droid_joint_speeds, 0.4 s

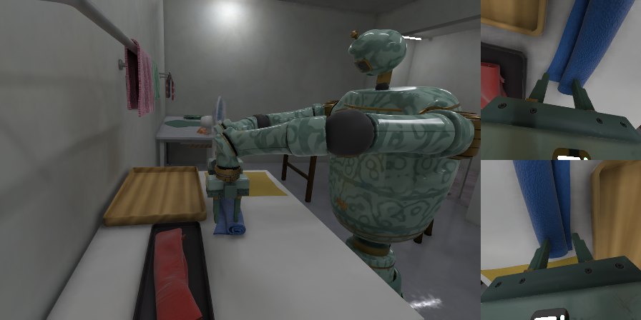R joints 86 20 -82 79 114 -110 3, 549 -92 45, 0 1 -100, 100 1 0, 44. L joints 101 13 -107 69 125 -90 -8, 569 69 43, -1 -1 -100, -100 -1 1, 44. Torso joints 298. Base. Camera 693 702 386, -23 -94 -26, -97 22 6

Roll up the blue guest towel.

[0.00, 0.01, 0.00, 0.02, 0.01, 0.00, 0.01, 0.60, -0.01, 0.00, 0.00, 0.00, -0.01, 0.01, 0.00, 0.60, 0.000, 0.000, 0.000, 0.000]
